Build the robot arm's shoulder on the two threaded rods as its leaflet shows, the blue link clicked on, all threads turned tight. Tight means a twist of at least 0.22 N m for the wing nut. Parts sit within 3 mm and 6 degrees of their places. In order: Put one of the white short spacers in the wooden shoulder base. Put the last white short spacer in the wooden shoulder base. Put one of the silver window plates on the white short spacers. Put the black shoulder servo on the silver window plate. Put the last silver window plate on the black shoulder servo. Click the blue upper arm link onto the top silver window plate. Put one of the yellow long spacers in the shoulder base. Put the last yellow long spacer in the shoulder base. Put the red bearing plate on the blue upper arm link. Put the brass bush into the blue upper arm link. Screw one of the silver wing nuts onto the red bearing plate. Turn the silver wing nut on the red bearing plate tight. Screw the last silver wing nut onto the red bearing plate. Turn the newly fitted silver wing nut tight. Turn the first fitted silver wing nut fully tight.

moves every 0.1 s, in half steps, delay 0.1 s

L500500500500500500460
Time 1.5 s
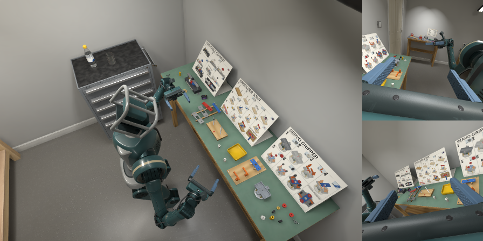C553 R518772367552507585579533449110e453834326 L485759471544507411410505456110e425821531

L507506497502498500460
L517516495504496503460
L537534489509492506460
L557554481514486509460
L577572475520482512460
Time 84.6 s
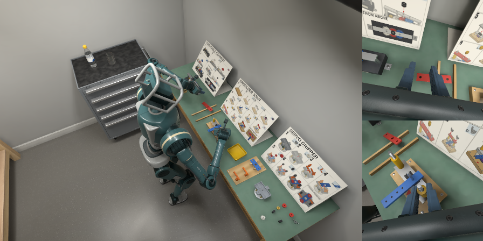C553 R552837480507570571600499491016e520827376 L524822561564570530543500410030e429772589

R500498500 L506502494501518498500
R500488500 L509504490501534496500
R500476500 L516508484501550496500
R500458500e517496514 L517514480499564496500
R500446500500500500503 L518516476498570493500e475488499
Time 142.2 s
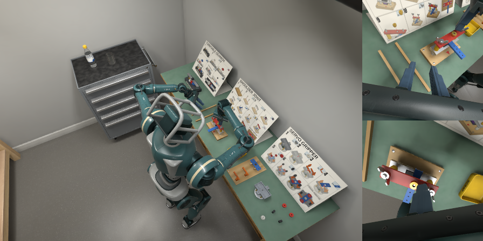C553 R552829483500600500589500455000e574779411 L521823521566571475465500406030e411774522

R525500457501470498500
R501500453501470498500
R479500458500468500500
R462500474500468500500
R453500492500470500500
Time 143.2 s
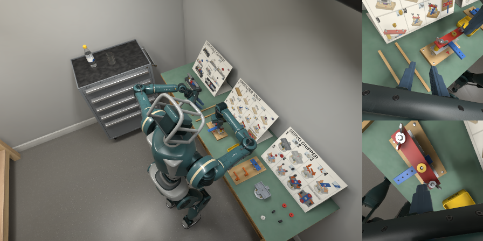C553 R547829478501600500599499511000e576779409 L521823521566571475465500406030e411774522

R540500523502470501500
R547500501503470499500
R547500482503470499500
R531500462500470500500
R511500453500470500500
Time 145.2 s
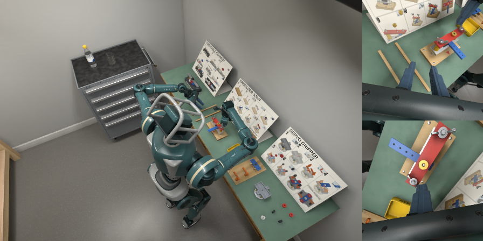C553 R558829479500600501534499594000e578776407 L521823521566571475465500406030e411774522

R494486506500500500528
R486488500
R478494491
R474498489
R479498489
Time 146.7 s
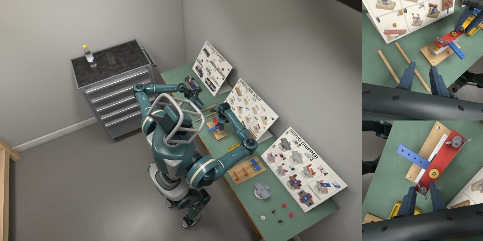C553 R552832478500600500534500594028e578778407 L521823521566571475465500406030e411774522

hold
hold
R500500500500500500472
hold
hold
hold
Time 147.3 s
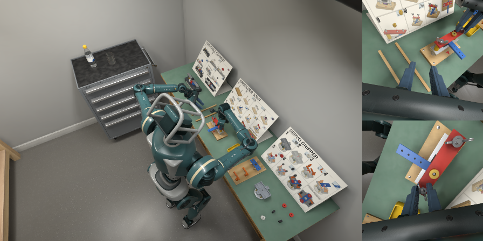C553 R552832478500600500534500594017e578778407 L521823521566571475465500406030e411774522

hold
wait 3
R500500500498546499500
R500500500498592499500
R500500500498610499500
R500500500497612501500
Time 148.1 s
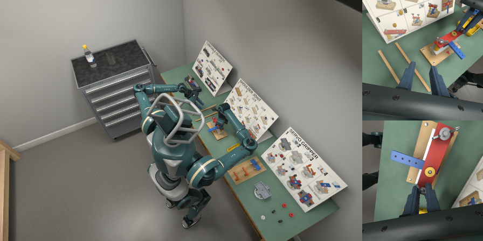C553 R552832478500600500562500578014e578779407 L521823521566571475465500406030e411774522

R501500498496612500500
R499500497496612500500
R498500499496614500500
R498500499498614499500e497514501
R498500499498612499500
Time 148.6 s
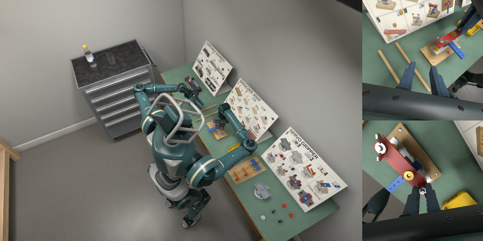C553 R552832478500600500600500497014e577780407 L521823521566571475465500406030e411774522

R498500499497612501500
R498500499497614501500
R498500499496614500500
R498500499497614498500
R498500499498610499500
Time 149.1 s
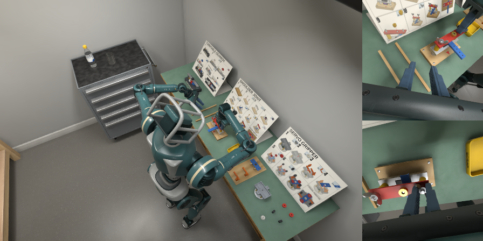C553 R552832478500600499539500408014e577783407 L521823521566571475465500406030e411774522

R498500499498586499500
R500500500500488500500
hold
hold
hold
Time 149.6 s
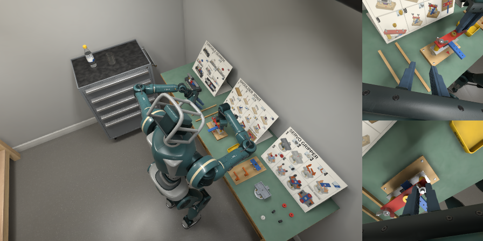C553 R552832478500600500505500400014e577784407 L521823521566571475465500406030e411774522

hold
R500500500500498500513 L504500498501492503497
R500498500 L510502495502484508497
R500490500 L517504487504472517500
R500480500 L523506482506458525500
R501468498 L528506478504448531500
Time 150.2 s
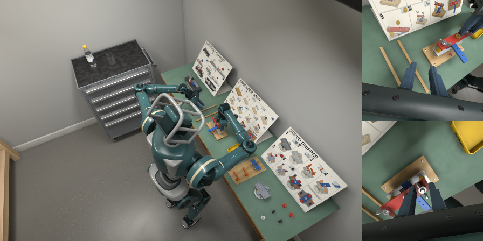C553 R552831478500600500506500400027e577783407 L523823520564575484476499403027e413774523

R505458496499500497503 L531506477500440533500
R524460477501498491500 L534506476498436534500
R546466453501496479500 L534504472492434535500
R567478431502496471500e541454438 L533504466488432535500e626484506
R580488418503494464500e544454422 L532504464485432535500e621486495
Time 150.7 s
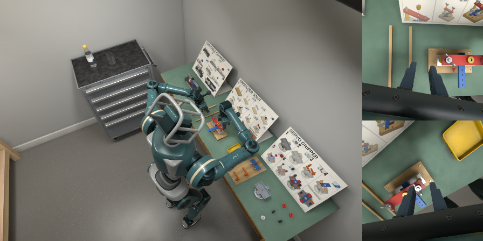C553 R557822473508600500508500400030e580778403 L531825513538592511529499404027e438773528

R587496410504494460500 L529506464483434532500e610492486
R588500409504494460500 L531504462479438527500
R588502409504496460500 L526504466479448522500
R588506409504496460500 L522504472481458516500
R582508414504494463500 L515504479486470510500
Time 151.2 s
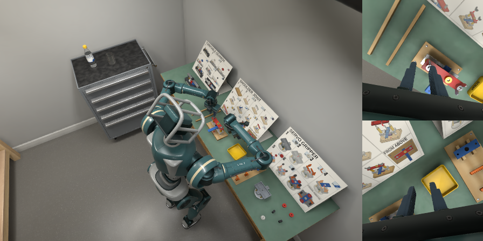C553 R579820449542591506513500401030e591770379 L539826504506600507577500436027e465771525

R575506422503494464500 L510504487492482505500
R563506433503496469500 L504504493496490502500
R552506447503498476500e497498432 L501502498
R535504463502498485500
R522502476502500489500
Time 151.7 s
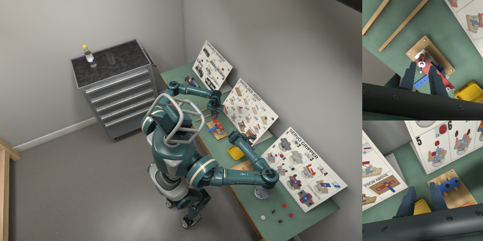C553 R597822431565575511517500401030e592771355 L542827500499600500587501450027e470773523

R512502489
hold
hold
hold
L499506502
L499514502499500497500
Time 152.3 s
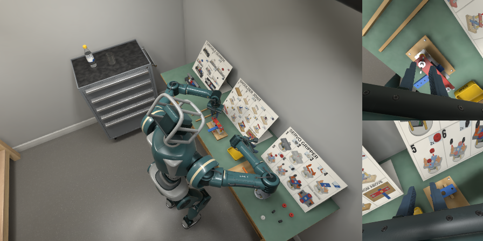C553 R601823427569571512517500402030e591771351 L542827500500600500586500450027e470773523

L499522502
L500526500
L500522500
L500514500
hold
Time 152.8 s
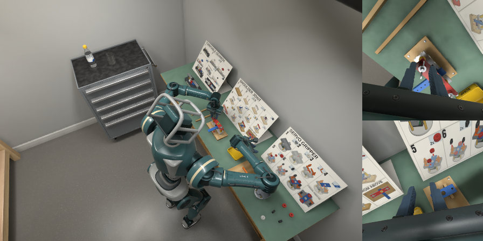C553 R601823427569571512517500402030e591771351 L541832501501600500586499450027e469775523

hold
L500500500500500500473
hold
hold
hold
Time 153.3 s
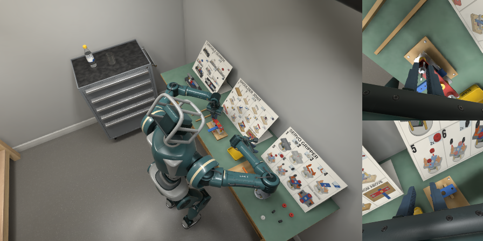C553 R601822427569571512517500402030e591771351 L541833501501600500586499450016e469775523

hold
hold
L500500500500544500500
L500500500502588501500
L500500500502606501500
L500500500500606500500
